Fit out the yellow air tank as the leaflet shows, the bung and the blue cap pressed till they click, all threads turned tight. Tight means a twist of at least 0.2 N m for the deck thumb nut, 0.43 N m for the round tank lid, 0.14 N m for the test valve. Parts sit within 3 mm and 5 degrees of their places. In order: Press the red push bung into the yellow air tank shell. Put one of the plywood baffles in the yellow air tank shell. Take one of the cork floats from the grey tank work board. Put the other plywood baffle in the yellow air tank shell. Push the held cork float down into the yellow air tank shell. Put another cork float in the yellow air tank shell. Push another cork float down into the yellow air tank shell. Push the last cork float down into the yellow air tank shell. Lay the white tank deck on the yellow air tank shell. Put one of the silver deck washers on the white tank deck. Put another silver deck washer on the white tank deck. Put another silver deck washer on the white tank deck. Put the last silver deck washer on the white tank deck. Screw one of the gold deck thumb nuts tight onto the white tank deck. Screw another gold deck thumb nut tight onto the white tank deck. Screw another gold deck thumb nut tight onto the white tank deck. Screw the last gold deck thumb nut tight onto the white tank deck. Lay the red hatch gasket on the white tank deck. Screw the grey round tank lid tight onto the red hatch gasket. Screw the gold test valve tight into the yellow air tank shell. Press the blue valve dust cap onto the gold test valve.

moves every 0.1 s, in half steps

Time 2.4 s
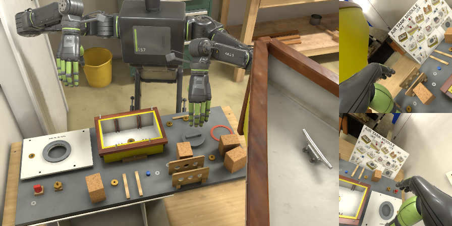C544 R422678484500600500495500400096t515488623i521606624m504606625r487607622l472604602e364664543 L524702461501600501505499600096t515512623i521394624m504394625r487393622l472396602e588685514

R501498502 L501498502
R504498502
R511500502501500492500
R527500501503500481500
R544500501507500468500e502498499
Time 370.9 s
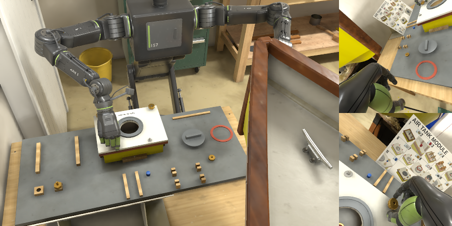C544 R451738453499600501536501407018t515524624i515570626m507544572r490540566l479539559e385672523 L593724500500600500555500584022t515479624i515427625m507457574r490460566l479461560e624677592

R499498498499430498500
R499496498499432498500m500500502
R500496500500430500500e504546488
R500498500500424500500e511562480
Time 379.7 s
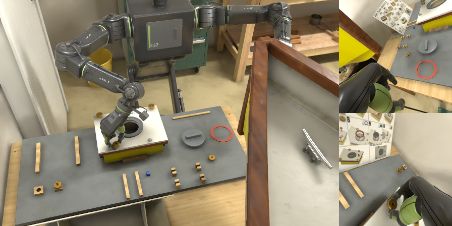C544 R451738453500600500412500453010t512529624i515562625m507545563r490543556l478542551e409677506 L593724501500600500555500584022t515479624i515427625m507457574r490460566l479461560e624676592

R500500500500610500500e597470471
R502498499498612501500e597472479
R500498497498604501500e582494485
R498498497500588500500t507514496e562510488
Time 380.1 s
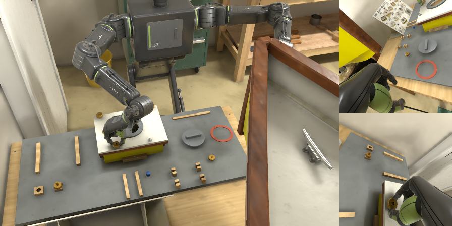C544 R452738454500600500405500530009t513530624i515563625m507545563r490543556l478542551e428673502 L593724501500600500554500584022t515479624i515427625m507457574r490460566l479461560e624676592

R496498498500562500500e543506495
R496498498498530501500
hold
hold
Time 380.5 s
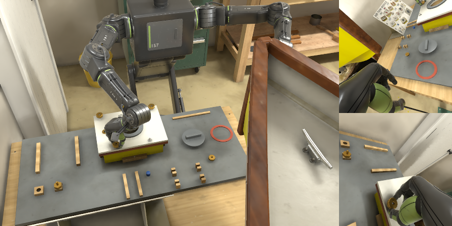C544 R452738454499600500417499555009t513530624i515563625m507545563r490543556l478542551e433674501 L593724501500600500554500584022t515479624i515427625m507457574r490460566l479461560e624676592

R497498502500500500500
hold
hold
hold
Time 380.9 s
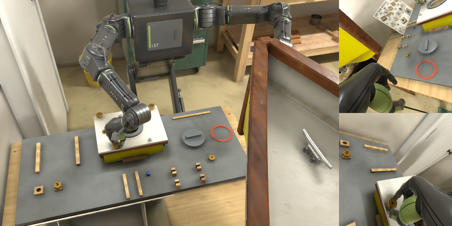C544 R452738454499600500417499555009t515530624i515563625m507545563r490543556l478542551e433674501 L593724500500600500555500584022t515479624i515427625m507457574r490460566l479461560e624676592

R497498502
hold
hold
hold
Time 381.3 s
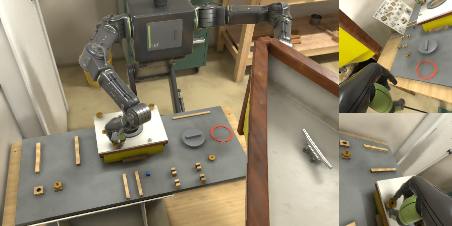C544 R452738454499600500417499555009t516530624i515563625m507545563r490543556l478542551e433674501 L593724500500600500555500584022t515479624i515427625m507457574r490460566l479461560e624676592

R497498502
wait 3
Rt503512497i502490497
Rt501505499i500495499
Rt500499500i500501500
Rt500498500i500503500
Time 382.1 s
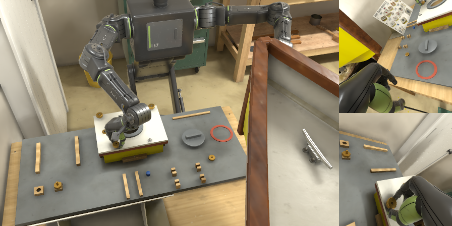C544 R452738454499600500417499555012t516528624i515564626m507545563r490543556l478542551e433673501 L593724500500600500555500584022t515479624i515427625m507457574r490460566l479461560e624676593

Rt500496500i500504500
Rt500492500i500508500m500500502r500499502l500499501
Rm500499506r500498506l501498505
Rt500497500i500504500m500498507r500499504l500499503
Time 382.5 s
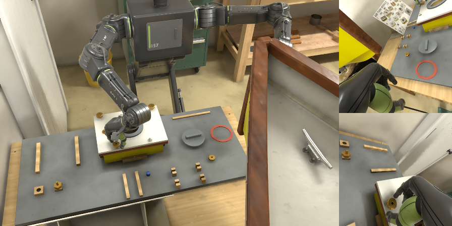C544 R452738454499600500417499555022t516521624i515572626m507544567r490542560l478540554e433673501 L593724500500600500555500584022t515479624i515427625m507457574r490460566l479461560e624676593

Rt499500500m499499508r500497504l501499505
Rr500498504l501499504
Rm500500502
Rm500500502r500500502l500500502
Rr500500502l500500501
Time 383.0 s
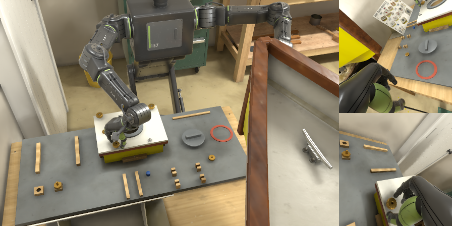C544 R452738454499600500417499555022t515521624i515573626m506543574r490539565l479540559e433673501 L593724500500600500555500584022t515479624i515427625m507457574r490460566l479461560e624676593

hold
Rr500501501
hold
R497500502499500498500
hold
R497498502
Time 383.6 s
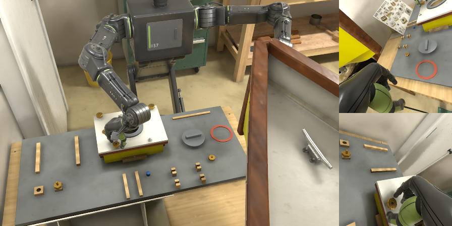C544 R452738454500600500417500555022t515521624i515573626m506543574r490540566l479539559e433673501 L593724500500600500555500584022t515479624i515427625m507457574r490460566l479461560e624676593

hold
hold
R493498497500480500500t500502500i500498500
R491498494500454500500t501507499i501493499m500500499r500500499l500500499
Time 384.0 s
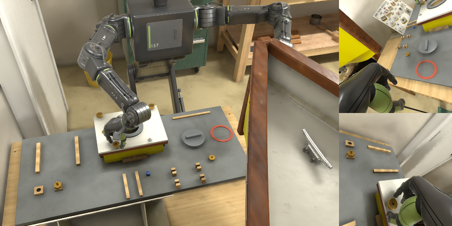C544 R452738454500600500414500550021t515522624i515572626m506543574r490540566l479539559e432673501 L593724500500600500555500584022t515479624i515427625m507457574r490460566l479461560e624676593

R492498496498428501500t500503499i500496499m500501500r499500500l500499500
R494498499498406501500t500499500i499500500r500500501l500500501e453466516
R494498502501396502500m500500501r500500501
R496496501501390502500
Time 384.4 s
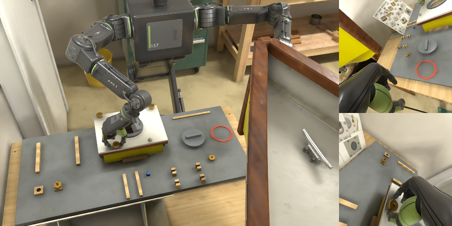C544 R451738453499600500403499477019t515523624i515570625m506544574r490540566l478539560e422667504 L593724501500600500555500584022t515479624i515427625m507457574r490460566l479461560e624676593

R497498500500388500500
R498498501500390500500
R497498502500390500500t500501500
R497498500500390500500
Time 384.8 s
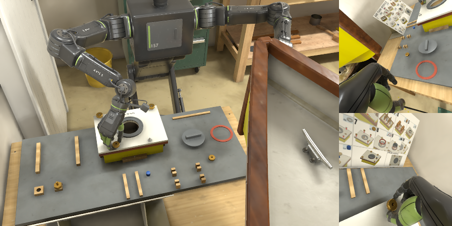C544 R451738453499600500452499412019t515523624i515570625m506543575r490540566l478539560e403666512 L593724500500600500555500584022t515479624i515427625m507457574r490460566l479461560e624676592

R497500500500390500500
R498498501500394500500
R499498498500408500500e449518538
R499498498502420499500
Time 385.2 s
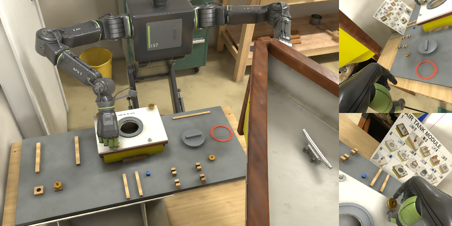C544 R451738453499600500524500403018t515524624i515570625m506543575r490540566l478539560e387670522 L592724500500600500555500584022t515479624i515427625m507457574r490460566l479461560e624676592

R500498500502428499500
R500498500499430498500
R499498498499432498500e491530501
R499498498500434500500e497542495
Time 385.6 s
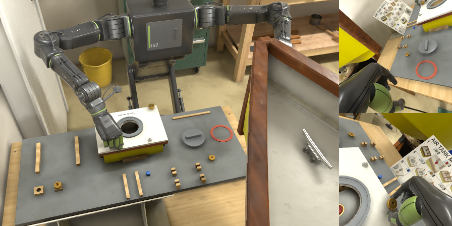C544 R451738452499600499569500428018t515524624i515570625m506543575r490540566l478539560e384675524 L593724500500600500555500584022t515479624i515427625m507457574r490460566l479461560e624676592

R498498501500430500500e504552488
R501498502500422500500e517556476
R501498502500416500500e532550466
R501500502500410500500
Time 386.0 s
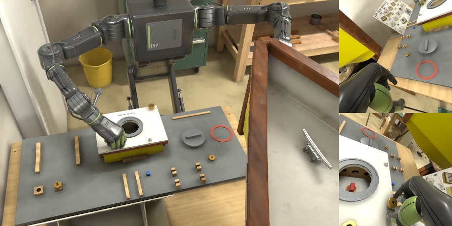C544 R451738452499600500598500478018t515524624i515570625m506543575r490540566l478539560e387686519 L593724500500600500555500584022t515479624i515427625m507457574r490460566l479461560e624676592

R502498503500402500500t500503500i500496500
R502496503500414500500t500505500i500495500
R502498503498436501500i500494500
R500498503498460501500t499504500i500494500
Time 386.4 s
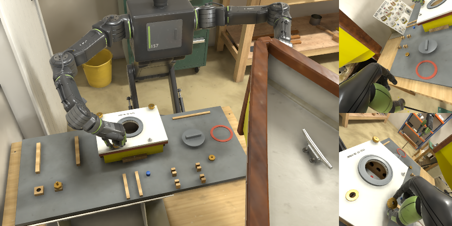C544 R452738452501600499594500534012t515528624i515566626m506543575r490540566l478539560e400689510 L593724500500600500555500584022t515479624i515427625m507457574r490460566l479461560e624677592

R498498504500482503500t500504500i501494500
R497498502501510502500t500502499i501496499m500500499r500500499l501500499
R496498501500540500500t501507498i501492497m500500497r500500497l501500498e463492521
R496500501500570500500t501510497i501489496l501500497
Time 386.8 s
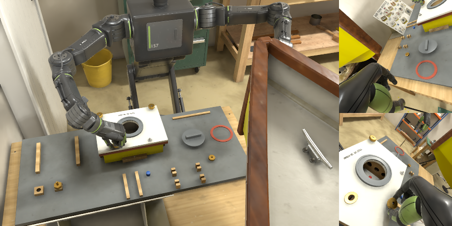C544 R452738452500600500598500519010t514529624i515564625m506544573r490540564l479539558e399688511 L593724500500600500555500584022t515479624i515427625m507457574r490460566l479461560e624676593

R496498501500596500500t502511497i502488496m500500497r500500497
R496496501499600498500t502511497m500500497r500500497l501500497e433484554
R497496502499590498500m500500497r500500497
R497498502499582498500i501488496m500500497r500500497l500500498
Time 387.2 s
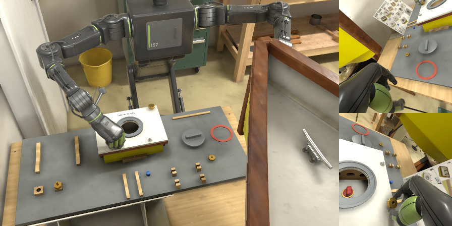C544 R451738452499600500588501452009t515530624i516564625m506544569r490540561l479540555e386685521 L593724500500600500555500584022t515479624i515427625m507457574r490460566l479461560e624676593

R497498502499578498500m500500497r500500497l500500498e475478527
R497496502499576498500
R500496503499574498500t502511497m500500497r500501498l500501498
R500498503499574498500e507480495
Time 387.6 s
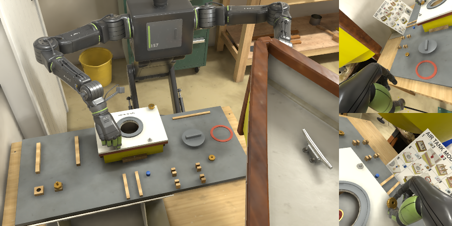C544 R451738453500600500549500413009t515530624i515563625m507544565r490540558l479540553e382682524 L593724500500600500555500584022t515479624i515427625m507457574r490460566l479461560e624676592

R498498501499576498500m500500497r500501498l500501498
R498496501498580501500
R501498502500592500500
R500498500499604498500i502490497m500501499r499502499l500501499e562484449
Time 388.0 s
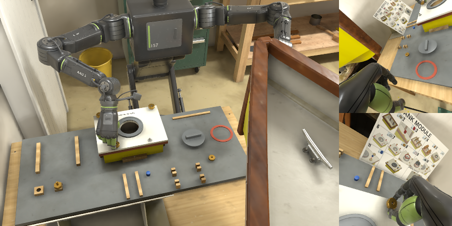C544 R450738453500600500486500401009t515529624i515562625m507544563r490541557l478541551e388679520 L593724500500600500555500584022t515479624i515427625m507457574r490460566l479461560e624676592

R500498500499610498500
R500496500500610500500
R501498502500610500500e590500447
R500498500500610500500
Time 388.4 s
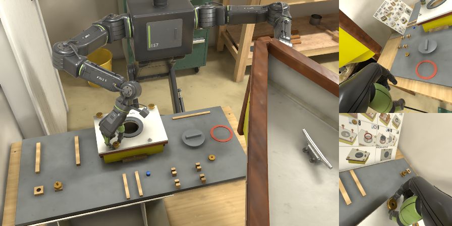C544 R451738453500600499418500442011t513528624i516562624m507545563r490543556l478542551e404677509 L593724500500600500555500584022t515479624i515427625m507457574r490460566l479461560e624676592

R500498500500610500500t506513497i501492498e593492462
R500500500502610499500e599470470
R500498500502610499500e597466479
R499496498500606500500e583490483
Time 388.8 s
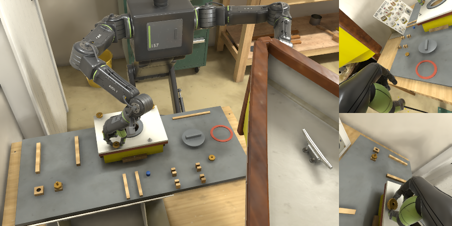C544 R451738454499600499402500519011t513528624i516562625m507545563r490543556l478542551e424673502 L593724501500600500554500584022t515479624i515427625m507457574r490460566l479461560e624676592

R497498500500588500500t508514496e562506488
R497498500500564497500
R498498501500534497500
hold
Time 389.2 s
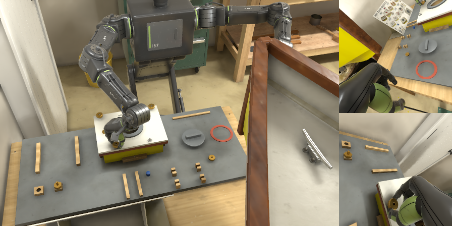C544 R452738453499600499416500555010t516529624i516563625m507545563r490543556l478542551e432675501 L593724500500600500554500584022t515479624i515427625m507457574r490460566l479461560e624676592

R496498501
Rt503513497i501490497
R498498501500500500500
hold
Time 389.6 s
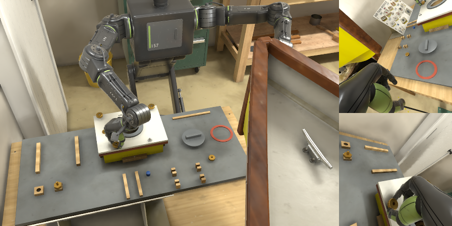C544 R452738453498600499416499555010t517529624i515564625m507545563r490543556l478542551e433675501 L593724500500600500554500584022t515479624i515427625m507457574r490460566l479461560e624676593

hold
R497498502
R497498502500496497500t502509498i501492498
R494498502500480497500t500503499i500497499
R493498500500458497500t500499500i500501500
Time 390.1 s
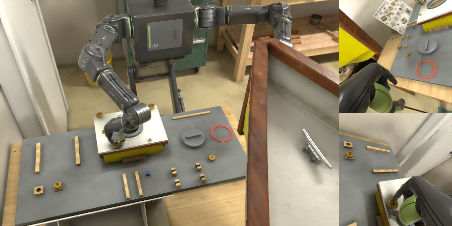C544 R451738453499600499413500550011t516528624i515563625m507545563r490543556l478542551e431674501 L593724500500600500555500584022t515479624i515427625m507457574r490460566l479461560e624676593

R493500500502430499500t500497500i500504500
R494500502502406499500t500497500i500505500e451470514
R497498502500394500500
R497498502501390502500e433470527
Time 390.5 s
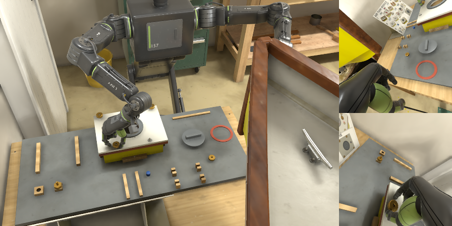C544 R451738453500600499401500488018t517524625i515568625m507545563r490543556l478542551e420668504 L593724500500600500555500584022t515479624i515427625m507457574r490460566l479461560e624676593

R498498501501390502500
R498498501500390500500
R498500501502388499500
R497500500500388500500
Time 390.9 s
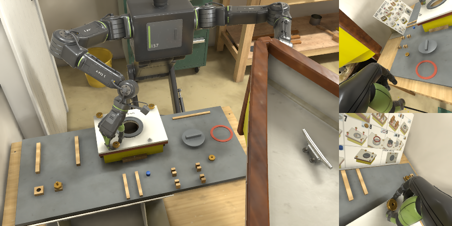C544 R451738453499600500443500418018t516524624i515569625m507545563r490543556l478542551e402666512 L593724500500600500555500584022t515479624i515427625m507457574r490460566l479461560e624677592

R497498500500392500500t499500500i500501500m500499505r500500503l500498504
R499496498500396500500m500499506r500499504l500499503
R499496498499406498500m500500507r500498507l501498505
R500498500500418497500m500500506r500499504l501499503
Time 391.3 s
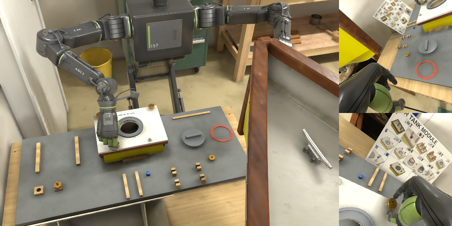C544 R451738453499600499517500401018t516524624i515570625m507544569r490541561l478540554e387671522 L593724500500600500555500584022t515479624i515427625m507457574r490460566l479461560e624677592

R500498500502424499500m500500505r500501503
R499498498502428499500r500500502l500500502
R499498498499432498500r500500502
R500498500499432498500m500500501l500500502e498536494
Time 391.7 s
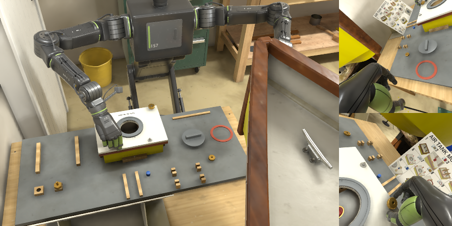C544 R451738452499600500565500424018t516524624i515570625m507544573r490541564l478539558e384675524 L593724500500600500555500584022t515479624i515427625m507457574r490460566l479461560e624677592

R500498500500428500500r500500501e509550482
R500498500500422500500r500499501l501500501e519554475
R503498500500416500500l501500501e534552464
R502498503500408500500r500499501
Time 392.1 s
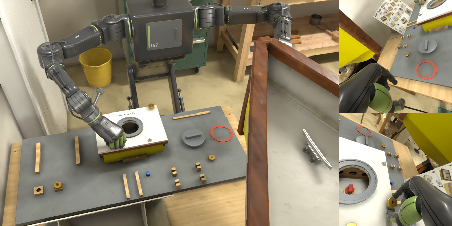C544 R451738452499600500596501472018t516524624i515570625m507543574r490540566l479539559e388686519 L593724500500600500555500584022t515479624i515427625m507457574r490460566l479461560e624676592

R502498503500404500500t499505500i500496500
R502496503500416500500
R502498503498438501500t500505500i500496500
R500498503498462501500t500505500i500496500
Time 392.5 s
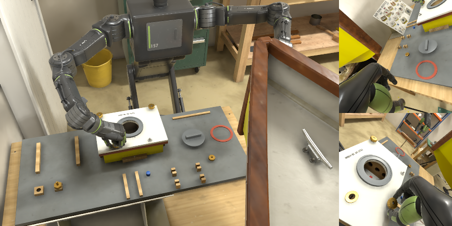C544 R452738452500600500595500531012t515528624i515567625m507543574r490540566l479539559e401689510 L593724500500600500555500584022t515479624i515427625m507457574r490460566l479461560e624676592

Ri500496500
R497498502501514502500t500502499i500498499
R498498501500542500500t500506498i501493498m500500499r500501498l500500499
R497498502500574500500t501511497i502488497m500500497r500500497l500500497
